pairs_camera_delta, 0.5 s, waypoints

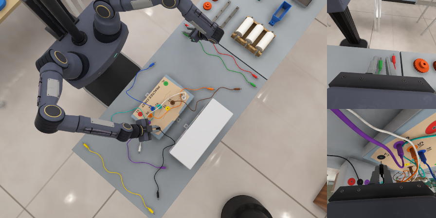R -38 107 1181, 65 0 76, -18 -97 16, 11. L 140 -466 1295, -58 -38 72, 63 -77 11, 22. Base. Camera 2131, -1 -15 -99

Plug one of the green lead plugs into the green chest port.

R: position x=+0 y=+2 z=+20 grip=-11 | L: position x=-1 y=+6 z=+41 rotation rx=+0.0 ry=+0.3 rz=+0.1 | base forward=+0 left=+1 turn_left=+0.0
